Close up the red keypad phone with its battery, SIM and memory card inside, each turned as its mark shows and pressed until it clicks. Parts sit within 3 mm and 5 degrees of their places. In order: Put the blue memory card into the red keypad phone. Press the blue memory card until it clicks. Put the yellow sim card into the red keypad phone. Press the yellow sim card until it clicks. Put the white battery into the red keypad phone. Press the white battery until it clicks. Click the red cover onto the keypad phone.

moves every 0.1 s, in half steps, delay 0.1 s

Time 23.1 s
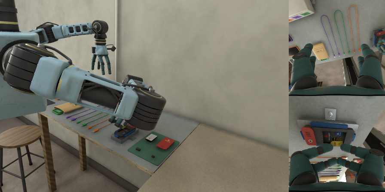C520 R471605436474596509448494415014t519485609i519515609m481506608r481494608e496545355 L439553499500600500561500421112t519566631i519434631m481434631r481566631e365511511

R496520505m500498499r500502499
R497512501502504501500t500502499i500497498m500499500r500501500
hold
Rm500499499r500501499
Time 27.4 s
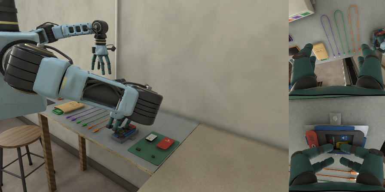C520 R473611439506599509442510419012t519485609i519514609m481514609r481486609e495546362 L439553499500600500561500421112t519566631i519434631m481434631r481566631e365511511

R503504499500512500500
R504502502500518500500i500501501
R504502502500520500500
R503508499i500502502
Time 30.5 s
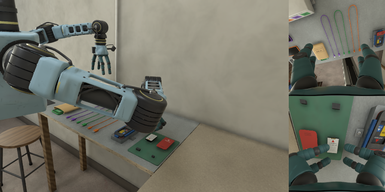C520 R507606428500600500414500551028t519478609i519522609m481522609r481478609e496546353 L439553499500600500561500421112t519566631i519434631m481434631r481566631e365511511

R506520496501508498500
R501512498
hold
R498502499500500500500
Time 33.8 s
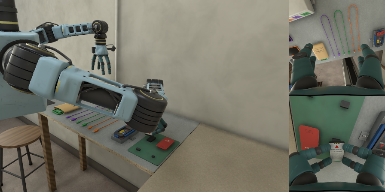C520 R508607428500600500405500532022t519481609i519519609m481519609r481481609e496545353 L439553499500600500561500421112t519566631i519434631m481434631r481566631e365511511

R461482505500390500500
R460486507500388500500
R460492507500388500500
R462494508500388500500
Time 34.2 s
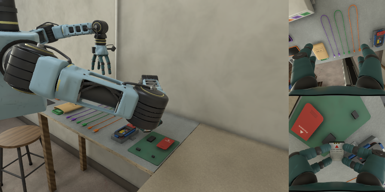C520 R502604429500600500403500474022t519481609i519519609m481519609r481481609e497543353 L439553499500600500561500421112t519566631i519434631m481434631r481566631e365511511

R462496508500388500500
R463496506500388500500
R461498505500388500500
R460498507499388502500
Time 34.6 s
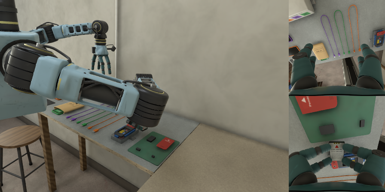C520 R496603430500600500435500424022t519481609i519519609m481519609r481481609e497542354 L439553499500600500561500421112t519566631i519434631m481434631r481566631e365511511

R460498507499388502500
R460498507499388502500
R460498507502388501500
R457498508502388501500
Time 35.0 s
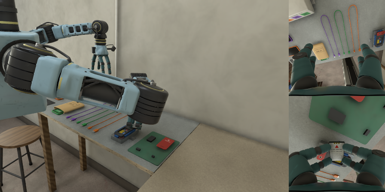C520 R490603432500600500497500400022t519481609i519519609m481519609r481481609e497541356 L439553499500600500561500421112t519566631i519434631m481434631r481566631e365511511

R456500507502388501500
R453502508500390500500r500508495
R456508507500398500500e499494522
R460514507500412500500e500492520
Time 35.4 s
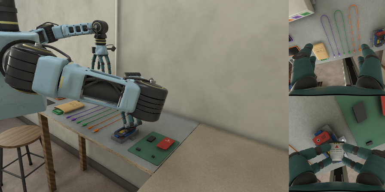C520 R484603433500600500547500412022t519481609i519519609m481519609r481481609e497541358 L439553499500600500561500421112t519566631i519434631m481434631r481566631e365511511

R468518504500434500500e499496517
R478520501500458500500e497504512
R487520499
R494516499
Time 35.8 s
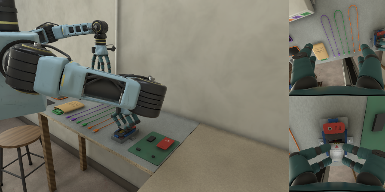C520 R479606434500600500578500438022t519481609i519519609m481519609r481481609e497540360 L439553499500600500561500421112t519566631i519434631m481434631r481566631e365511511

hold
R498504499502498501500
hold
R499500497
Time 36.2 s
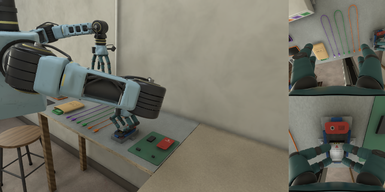C520 R478608434500600500581500441022t519481609i519519609m481519609r481481609e497541361 L439553499500600500561500421112t519566631i519434631m481434631r481566631e365510511

hold
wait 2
R500506496498500499500
R500510496499498497500
R500514496
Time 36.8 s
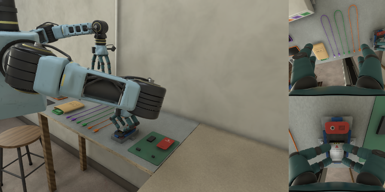C520 R478608434499600500581500441022t519481609i519519609m481519609r481481609e497541360 L439553499500600500561500421112t519566631i519434631m481434631r481566631e365510511

R500514496
R499512497
hold
R499502497
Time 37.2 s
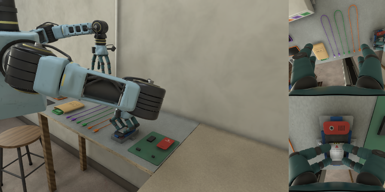C520 R478610434501600500582499442022t519481609i519519609m481519609r481481609e496542361 L439553499500600500561500421112t519566631i519434631m481434631r481566631e365510511

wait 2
Rt500503498i500495497m500496498r500504498
Rt500501500i500500501m500501500r500501500
Rt500498500i500502500m500502500r500498500
Rt500496500i500504500m500504500r500496500
hold
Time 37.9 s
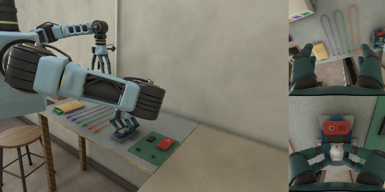C520 R478611434501600500582499442023t519480609i519519609m481520609r481480609e496542361 L439553499500600500561500421112t519566631i519434631m481434631r481566631e365510511

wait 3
R498500499i500501500
R498498499m500501500
R498496499r500498500
R498492499r500498501
Rr500500501
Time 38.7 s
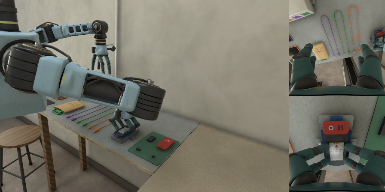C520 R478610433500600500582499442030t519477609i519523609m481523609r481477609e496542361 L439553499500600500561500421112t519566631i519434631m481434631r481566631e365510511

R499494497r500501500
Ri500499500m500499500
hold
hold
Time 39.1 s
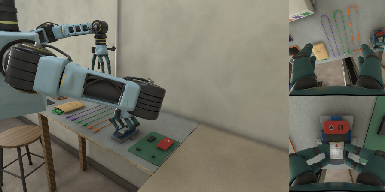C520 R478610433501600500582499442029t519477609i519523609m481523609r481477609e497542361 L439553499500600500561500421112t519566631i519434631m481434631r481566631e365510511

Rt500505500i500495500m500495500r500505500
R498498499i500495500m500495500
R498496499t500505500i500495500m500495500r500505500
Rt500502499i500497499m500497499r500503499
R498502499t500506496i500490494m500490494r500510494
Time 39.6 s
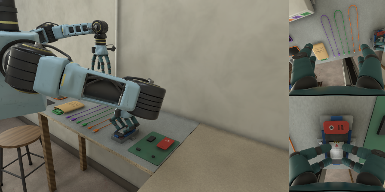C520 R478609434501600500582499442019t519482609i519518609m481518609r481482609e497541361 L439553499500600500561500421112t519566631i519434631m481434631r481566631e365510511

R498508499t500503499i500496498m500496498r500504498
R499514497t500506497i500492495m500492495r500508495
R499518497t500498502i500504503m500504503r500497503
R499522497
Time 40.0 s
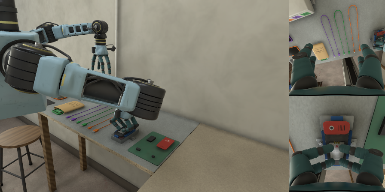C520 R478611434501600500582499442007t519487606i519511605m481511605r481489605e496542361 L439553499500600500561500421112t519566631i519434631m481434631r481566631e365510511

R498524499
R499522497499500502500t500497503i500504503m500505504r500495503
R499522497t500496504i500504504m500505504r500494504
Rt500495505i500505505m500505505
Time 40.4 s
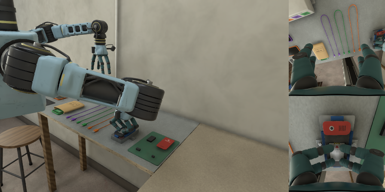C520 R478612434500600500582500442010t519487606i519513606m481513606r481488606e496542361 L439553499500600500561500421112t519566631i519434631m481434631r481566631e365510511

Rt500494505i500506505m500506505r500493505
Rt500494506m500507506r500492506
Rt500493506i500507506
R501518498t500486506i500514506m500515506r500484506
R501504498t500475510i500525510m500526510r500473510
R503486497t500472510i500528510m500528510r500471510
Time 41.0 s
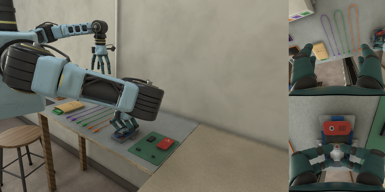C520 R478611434500600500582500442022t519481608i519519608m481519608r481481608e496542361 L439553499500600500561500421112t519566631i519434631m481434631r481566631e365511511

R519468491t500474508i500526508m500526508r500473508
R542454483t500491502i500521505m500511503r500488503
R578450470t500499500i500502500m500501500r500498500
R610462458t500508497i500487495m500488495r500512495
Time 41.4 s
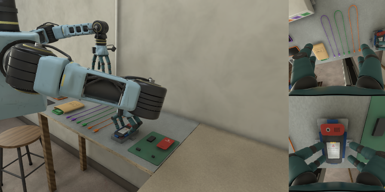C520 R482607433500600499582500442053t519466617i519535618m481534617r481465617e497541360 L440553499500600500561500421112t519566631i519434631m481434631r481566631e365511511

R632482450500502500500t500505497i500494496m500496497r500505497
R647494448t500506498i500492498m500492498r500508498
R651498447t500499500i500502500m500501500r500499500
R647502447t500499499i500502499m500502499r500498499
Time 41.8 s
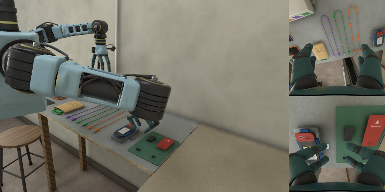C520 R502603426499600499581501442038t519472614i519527614m481527614r481473614e498537352 L439553499500600500561500421112t519566631i519434631m481434631r481566631e365510511

R627510452
R602520461t500500499
R567528475
R539532486
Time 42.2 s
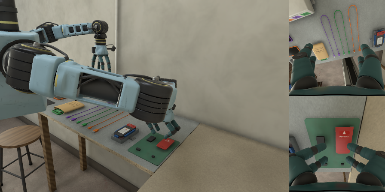C520 R521605419499600499581501441042t519471613i519529613m481529613r481471613e498536348 L439553499500600500561500421112t519566631i519434631m481434631r481566631e365510511

R516528494
R505522498
R499512497501500498500
R499506497
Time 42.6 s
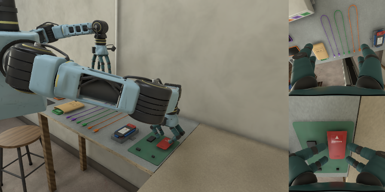C520 R525610419499600499581500441042t519471613i519529613m481529613r481471613e498538349 L439553499500600500561500421112t519566631i519434631m481434631r481566631e365510511

hold
hold
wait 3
R498510499
R498520499
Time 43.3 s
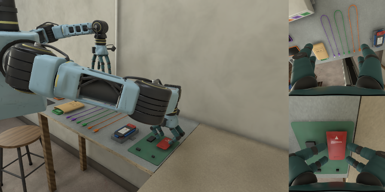C520 R525610418500600500581500441042t519471613i519529613m481529613r481471613e498538349 L439553499500600500561500421112t519566631i519434631m481434631r481566631e365510511

R496526498501500498500
R498524499
hold
hold
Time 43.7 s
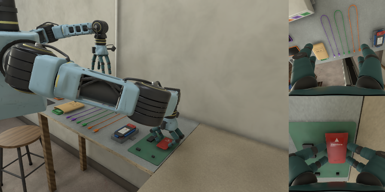C520 R525614418500600500581500441042t519471613i519529613m481529613r481471613e498539349 L439553499500600500561500421112t519566631i519434631m481434631r481566631e365510511

R498502499
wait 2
R498500499t500503497i500497497m500497497r500503497
R498502499
R498504499t500503497
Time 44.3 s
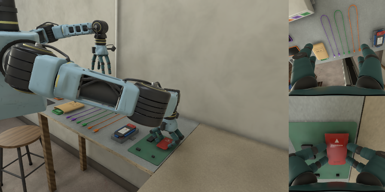C520 R525615418500600500581500441039t519472612i519527612m481527612r481472612e498540349 L439553499500600500561500421112t519566631i519434631m481434631r481566631e365510511

R498504499t500503498i500497498m500497498r500503498
Rt500504499i500496499m500496499r500504499
Rt500504499i500496499m500499500r500504499
Rt500500499i500499500r500501500
R499500497t500503498i500495498m500495498r500504498
R499486497t500505496i500490495m500490495r500508495
R494468499t500507496i500488494m500488494r500511494
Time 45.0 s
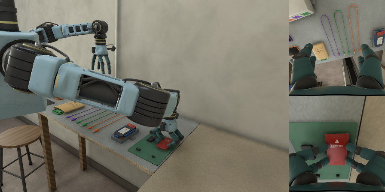C520 R525615419501600500581499441034t519475609i519526610m481526610r481475610e498540349 L439553499500600500561500421112t519566631i519434631m481434631r481566631e365510511

R476444505
R451430514
R415440527
R387458536
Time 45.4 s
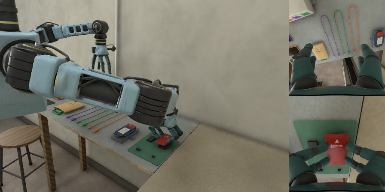C520 R522609419501600500581500441034t519475609i519526610m481526610r481475610e498538348 L439553499500600500561500421112t519566631i519434631m481434631r481566631e365510511

R366478545501498503500
R356488547
R351492547e500504546
R353496544
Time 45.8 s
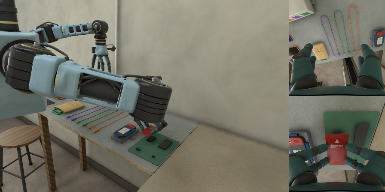C520 R501603426501600501581500442034t519475609i519526610m481526610r481475610e498537351 L439553499500600500561500421112t519566631i519434631m481434631r481566631e365510511

R371502538
R394508533
R425516522
R453522513
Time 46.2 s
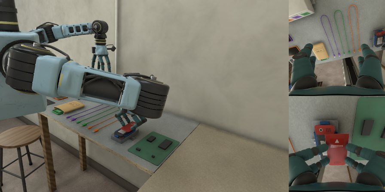C520 R483604432500600500582500442034t519475609i519526610m481526610r481475610e498538357 L439553499500600500561500421112t519566631i519434631m481434631r481566631e365511511

R476522505
R489518500
R496512498
hold
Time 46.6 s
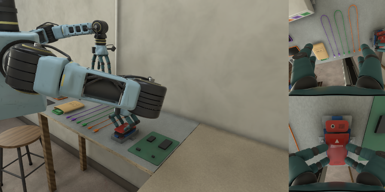C520 R478607434500600500581500442034t519475609i519526610m481526610r481475610e497540360 L439553499500600500561500421112t519566631i519434631m481434631r481566631e365511511

hold
hold
hold
R501502498499500497500
R501506498
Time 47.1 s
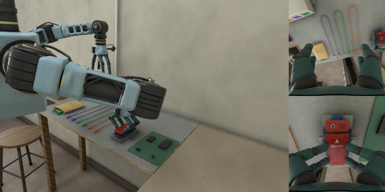C520 R477608434500600501582501442034t519475609i519526610m481526610r481475610e497541360 L439553499500600500561500421112t519566631i519434631m481434631r481566631e365511511

R500510500497502497500
R500512500
R498514499499500497500
R499516497
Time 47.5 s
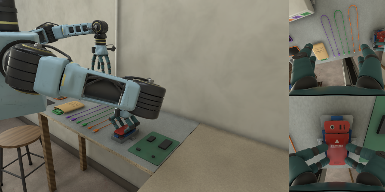C520 R478609434501600499581499442034t519475609i519526610m481526610r481475610e497541361 L439553499500600500561500421112t519566631i519434631m481434631r481566631e365511511

R499518497
R499522497
R499526497t500506498i500488493m500488493
R499528497t500507497i500488494m500488494
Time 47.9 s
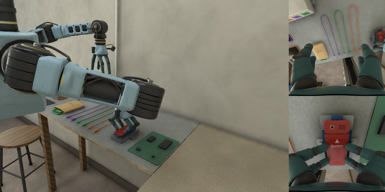C520 R478610434502600500581498442034t519475609i519526610m481526610r481475609e496542361 L439553499500600500561500421112t519566631i519434631m481434631r481566631e365511511

hold
hold
R499528497
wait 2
R499516497t500504498i500494497m500494497r500506497
R499506497t500500501i500499500m500499500r500500501
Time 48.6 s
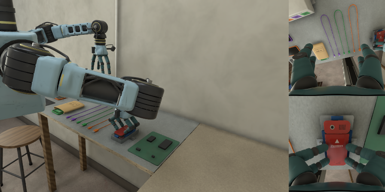C520 R478610434502600499581498442034t519475609i519526610m481526610r481475609e496542362 L439553498500600500561500421112t519566631i519434631m481434631r481566631e365511511

R499498497t500498501i500501501m500501501r500499501
R499492497t500497502i500503502m500503502r500497502
R499480497t500492507i500510508m500509508r500492507
R499464497t500491507i500511508m500511508r500491507
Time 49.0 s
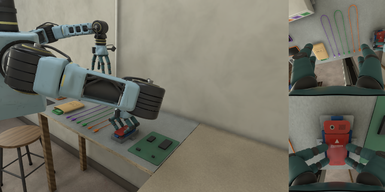C520 R478610434502600499581498442035t519475610i519526610m481526610r481475609e496542361 L439553499500600500561500421112t519566631i519434631m481434631r481566631e365511511

R499440497t500494505i500504504m500505504r500494505
R498420499t500499501i500499500m500499500
R498404499r500500499
R498394499t500501499r500501500
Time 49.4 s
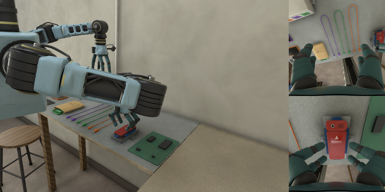C520 R478603434502600500581498442050t519467616i519534617m481534617r481467616e497539361 L439553499500600500561500421112t519566631i519434631m481434631r481566631e365511511

R499398497
R499410497i500500499
R499430497
R499448497
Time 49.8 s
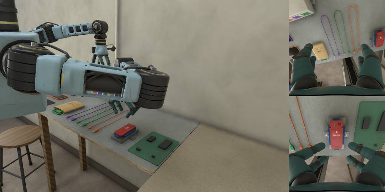C520 R478587434502600500581498442048t519468616i519532616m481532616r481468616e499532360 L439553499500600500561500421112t519566631i519434631m481434631r481566631e365511511

R499466497
R498476499
R498486499
hold
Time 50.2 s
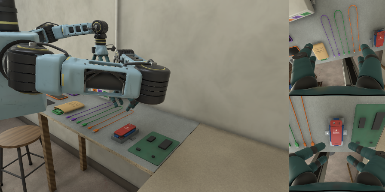C520 R478580434502600500581498442047t519468616i519532615m481532616r481468616e499530361 L439553499500600500561500421112t519566631i519434631m481434631r481566631e365511511

hold
hold
hold
hold
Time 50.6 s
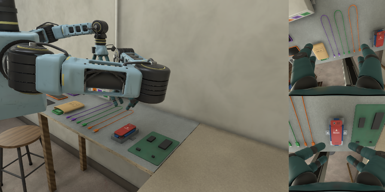C520 R478579434502600499581498442047t519468616i519532615m481532616r481468616e499529361 L439553499500600500561500421112t519566631i519434631m481434631r481566631e365511511

hold
hold
hold
hold
